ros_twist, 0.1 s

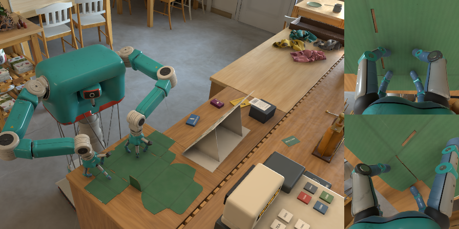R 417 -197 814, -4 24 -97, 17 -95 -24, 61, tips 0 -38 118, 96 0 109, 0 37 117, -95 0 109. L 442 30 815, 0 0 -100, 83 -56 0, 63, tips 0 38 123, 38 0 122, 0 -38 122, -38 0 122. Base. Camera 1348 -644 1973, -55 55 -63, 68 73 5

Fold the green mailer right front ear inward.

right_twist: {linear: {x: -0.013, y: 0.022, z: 0.020}, angular: {x: 0.30, y: 0.08, z: 0.00}}
right_gripper: {position: 0.064}
right_thumb: {thumb_x: 0.000, thumb_y: 0.000, thumb_z: 0.000}
right_index: {index_x: 0.000, index_y: 0.000, index_z: 0.000}
right_middle: {middle_x: 0.000, middle_y: 0.000, middle_z: 0.000}
right_ring: {ring_x: 0.000, ring_y: 0.000, ring_z: 0.000}
left_twist: {linear: {x: 0.000, y: 0.000, z: 0.000}, angular: {x: 0.00, y: 0.00, z: 0.00}}
left_gripper: {position: 0.063}
left_thumb: {thumb_x: 0.000, thumb_y: 0.000, thumb_z: 0.000}
left_index: {index_x: 0.000, index_y: 0.000, index_z: 0.000}
left_middle: {middle_x: 0.000, middle_y: 0.000, middle_z: 0.000}
left_ring: {ring_x: 0.001, ring_y: 0.000, ring_z: 0.009}
cmd_vel: {linear: {x: 0.000, y: 0.000}, angular: {z: 0.00}}
